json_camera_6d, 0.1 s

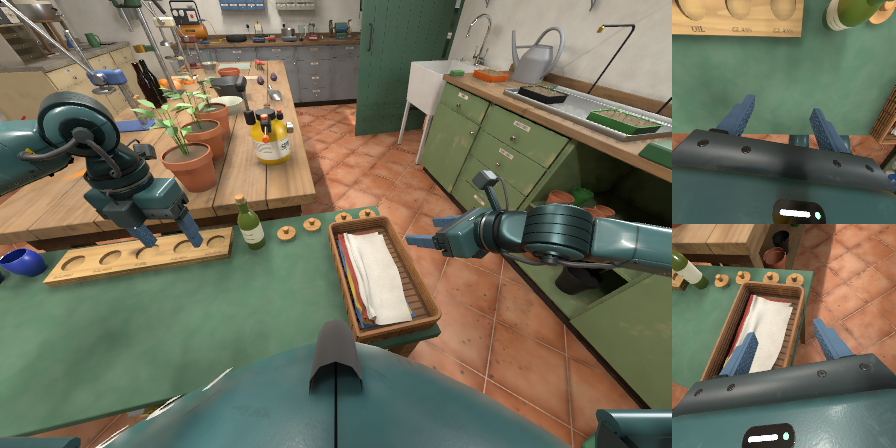R 191 15 477, -44 2 90, 82 -41 41, 78. L -302 29 414, 0 71 71, 100 0 0, 78. Base. Head 0 45. Camera 1297, 0 -71 -71
{"right": {"position": [0.191, 0.015, 0.477], "rotation": [-0.374, -0.912, -0.168, 0.815, -0.410, 0.409], "gripper": 0.078}, "left": {"position": [-0.302, 0.029, 0.414], "rotation": [-0.001, -0.707, 0.707, 1.000, -0.003, -0.002], "gripper": 0.078}, "base": [0.000, 0.000, 0.000], "head": [0.000, 0.785]}

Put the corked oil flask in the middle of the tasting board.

{"right": {"position": [0.192, 0.015, 0.477], "rotation": [-0.374, -0.913, -0.166, 0.816, -0.408, 0.408], "gripper": 0.078}, "left": {"position": [-0.302, 0.029, 0.414], "rotation": [-0.001, -0.707, 0.707, 1.000, -0.003, -0.002], "gripper": 0.078}, "base": [0.001, 0.007, 0.006], "head": [0.002, 0.783]}
